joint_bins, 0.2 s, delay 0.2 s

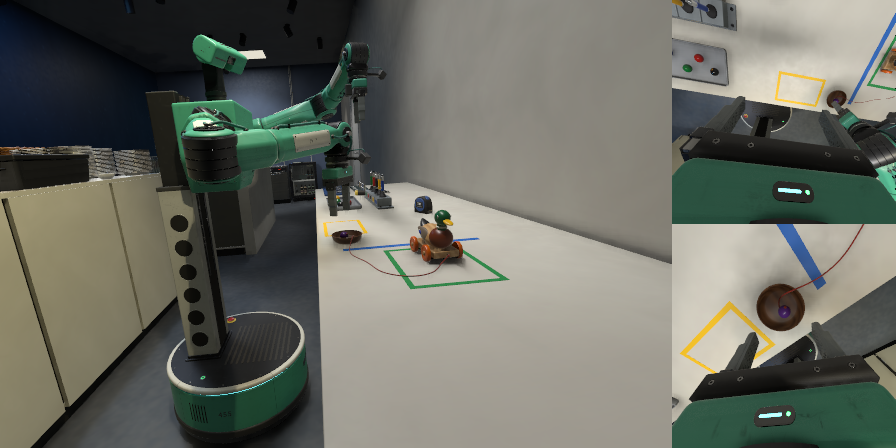R joints 54 71 -56 123 80 -96 77, 461 -365 898, 0 0 -100, -49 -87 0, 79. L joints 106 0 -76 72 -79 108 -105, 569 -102 1172, 0 0 -100, 0 -100 0, 110. Torso joints 592. Camera 398 -1280 1062, 5 97 -22, 100 -7 -7

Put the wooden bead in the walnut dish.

136 130 126 131 134 125 131 198 128 128 128 128 128 128 128 255 128
